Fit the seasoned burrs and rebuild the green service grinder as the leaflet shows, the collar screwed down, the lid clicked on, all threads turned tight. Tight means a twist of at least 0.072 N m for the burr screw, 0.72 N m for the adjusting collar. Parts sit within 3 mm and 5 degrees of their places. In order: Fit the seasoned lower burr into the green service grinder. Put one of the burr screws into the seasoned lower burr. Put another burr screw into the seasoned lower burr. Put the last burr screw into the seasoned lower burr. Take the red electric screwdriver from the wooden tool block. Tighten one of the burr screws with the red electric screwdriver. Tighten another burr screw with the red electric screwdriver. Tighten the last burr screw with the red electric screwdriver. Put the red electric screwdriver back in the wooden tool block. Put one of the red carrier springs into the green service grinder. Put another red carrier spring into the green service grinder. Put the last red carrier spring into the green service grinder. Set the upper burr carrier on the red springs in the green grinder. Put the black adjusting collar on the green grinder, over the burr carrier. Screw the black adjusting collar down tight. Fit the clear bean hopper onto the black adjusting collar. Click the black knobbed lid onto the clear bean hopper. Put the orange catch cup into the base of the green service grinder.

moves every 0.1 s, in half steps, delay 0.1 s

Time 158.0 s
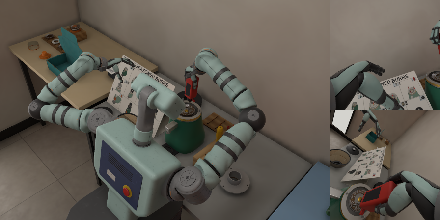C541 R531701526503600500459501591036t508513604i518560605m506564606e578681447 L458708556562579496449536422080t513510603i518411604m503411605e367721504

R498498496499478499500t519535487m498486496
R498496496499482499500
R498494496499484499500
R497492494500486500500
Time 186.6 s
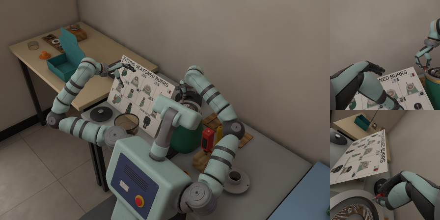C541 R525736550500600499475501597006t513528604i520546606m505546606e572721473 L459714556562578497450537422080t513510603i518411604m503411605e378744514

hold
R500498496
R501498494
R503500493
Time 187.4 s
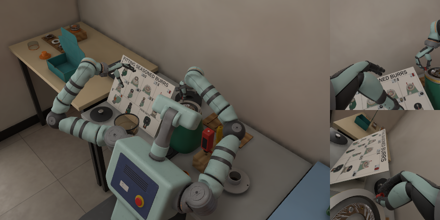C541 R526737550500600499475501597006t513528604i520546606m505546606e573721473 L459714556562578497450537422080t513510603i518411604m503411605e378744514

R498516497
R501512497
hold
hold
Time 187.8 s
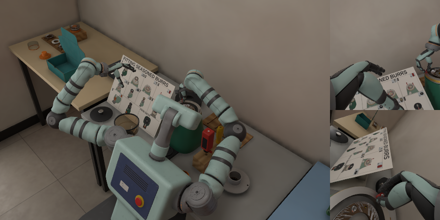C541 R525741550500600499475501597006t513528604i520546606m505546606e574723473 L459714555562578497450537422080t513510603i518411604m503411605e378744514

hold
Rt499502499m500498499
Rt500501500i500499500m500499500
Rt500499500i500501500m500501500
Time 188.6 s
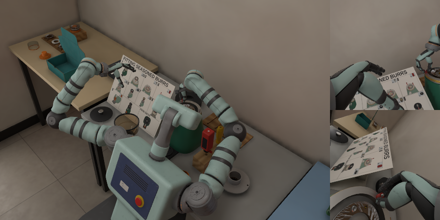C541 R525741550500600499475501597011t513525604i520548606m506549606e574723473 L459714556562578497450537422080t513510603i518411604m503411605e378744514

Rt500497500
Rt500500501m500504500
hold
Rt500501500
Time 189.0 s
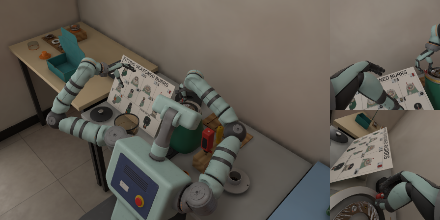C541 R525741550500600499475501597020t513523605i520556606m506555606e574723473 L459714556562578497450537422080t513510603i518411604m503411605e378744514

hold
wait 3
R500472496t500497500i500503500m500503500
R503450498
R523458499502506499500i500502500
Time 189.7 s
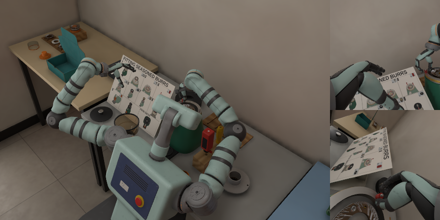C541 R526739550500600499475501597021t513523604i520556606m506556606e574722473 L459714556562578497450537422080t513510603i518411604m503411605e378744514

R550480501502512499500
R576510503500512500500
R589538505500510500500
R591552505500510500500
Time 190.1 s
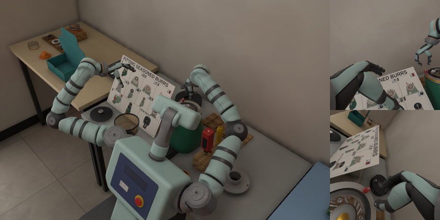C541 R536735551500600500482500598025t513520604i520558606m506558606e576721471 L459714555562578497450537422080t513510603i518411604m503411605e378744514

R590554504500510500500
R588554503502508499500
R587556501502506499500
R588558503500506500500e533542481
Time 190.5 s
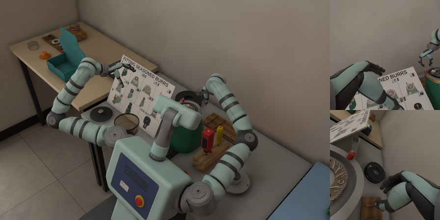C541 R556748553500600500488500599025t513520604i520558606m506558606e587731467 L459714556562578497450537422080t513510603i518411604m503411605e378744514

R586560504500508500500
R583560503500508500500
R585562502502506499500
R582562502501506497500
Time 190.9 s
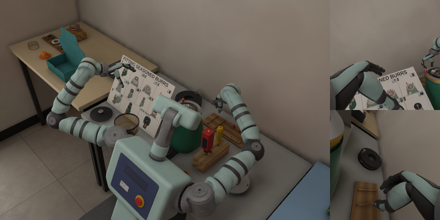C541 R575762554499600500494500600025t513520604i520558606m506558606e594740463 L459714556562578497450537422080t513510603i518411604m503411605e378745514

R579562501499506498500
R572558501500506500500
R563552502502506499500
R548542500502504499500
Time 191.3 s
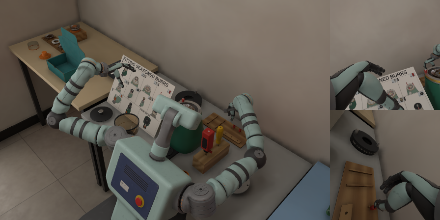C541 R593776555500600500498500600025t513520604i520558606m506558606e597749460 L459714556562578497450537422080t513510603i518411604m503411605e378745514

R532532498502504499500
R515516497
hold
hold
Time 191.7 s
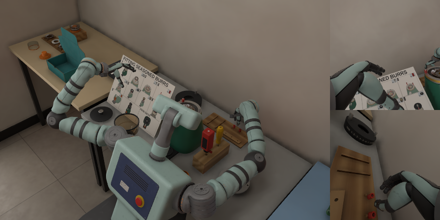C541 R600784555500600500501500600025t513520604i520558606m506558606e597754460 L459714556562578497450537422080t513510603i518411604m503411605e378745513

R493510497
R489522498
R489522498
R491518497
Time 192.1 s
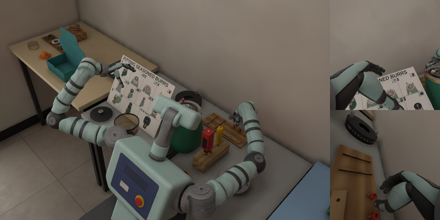C541 R599787555500600500501500600025t513520604i520558606m506558606e597755460 L459714555562578497450537422080t513510603i518411604m503411605e378745514

R491516497
R493514497
hold
hold
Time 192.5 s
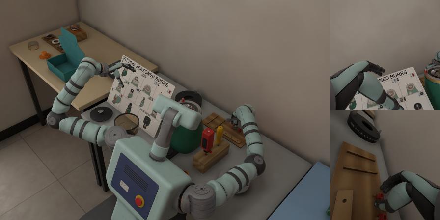C541 R597791555500600500501500600025t513520604i520558606m506558606e598758459 L459714555562578497450537422080t513510603i518411604m503411605e378745514

R500496496
hold
Rt500503500i500496500m500496500
Rt500506500i500494500m500494500
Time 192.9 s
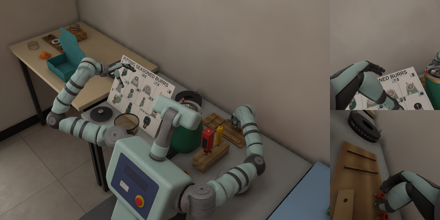C541 R598791555500600500501500600025t513520604i520558606m506558606e598758459 L459714555562578497450537422080t513510603i518411604m503411605e378745514

Ri500494500m500494500
Rt500505500i500494500m500494500
Rt500504500i500494500m500494500
Rt500504500m500496499
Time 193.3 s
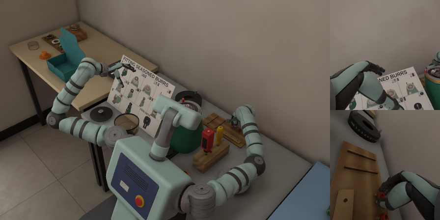C541 R598791555500600500501500600013t513526605i520552606m506552606e598758459 L459714556562578497450537422080t513510603i518411604m503411605e378745514

Ri500498499
Rt500504499i499498499m500497499
Rm500497499
Rt500505498i499497499m500496498
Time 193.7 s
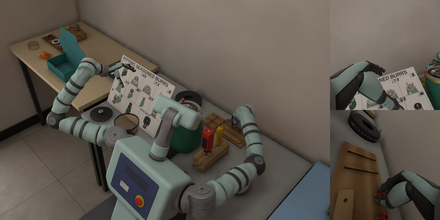C541 R598791555500600500501500600007t513528605i520548605m506549606e598758459 L459714556562578497450537422080t513510603i518411604m503411605e378745514

Rt500504499m499496499
hold
Ri500498500
Rm500498499
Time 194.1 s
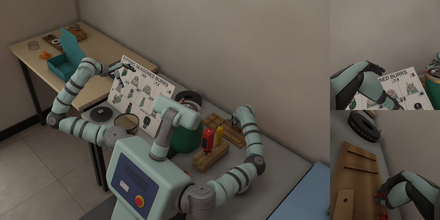C541 R598791555500600500501500600006t513528605i519547605m505548606e598758459 L459714556562578497450537422080t513510603i518411604m503411605e378745514

R499486498
R498474497
R495460496500494500500
R491448497498486501500
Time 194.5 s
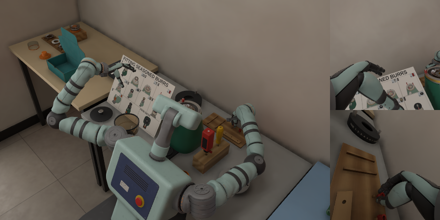C541 R597788555500600500500500600006t513528605i520547605m505548606e598756460 L459714556562578497450537422080t513510603i518411604m503411605e378745514

R476430496500476500500
R461418494500470500500
R447414489500466500500
R438416485500464500500
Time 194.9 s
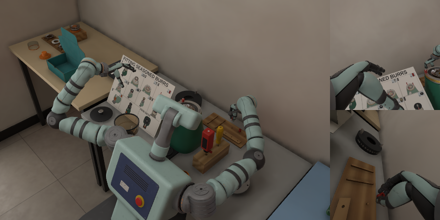C541 R592775555500600500484500599006t513528605i520547605m505548606e596750462 L459714556562578497450537422080t513510603i518411604m503411605e378745514

R430422481500464500500
R425428477500466500500t499505498e485462510
R423434473498466501500m500497498
R421438470498466501500i500498499
